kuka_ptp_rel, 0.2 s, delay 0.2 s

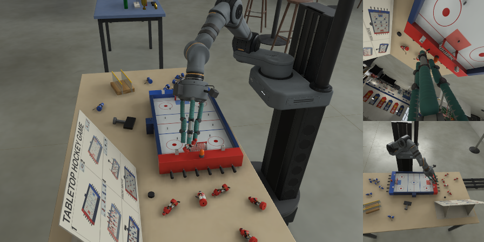R joints 44 -88 43 83 27 31 21, 535 356 123, 18 55 -82, -16 -80 -57, 30. Torso joints 705. Base. Camera 723 1150 739, -16 -82 -55, -98 19 1

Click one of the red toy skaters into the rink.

PTP_REL {A1 2.67, A2 1.28, A3 0.29, A4 0.38, A5 3.98, A6 4.26, A7 -1.14}
GRIP(22.2)
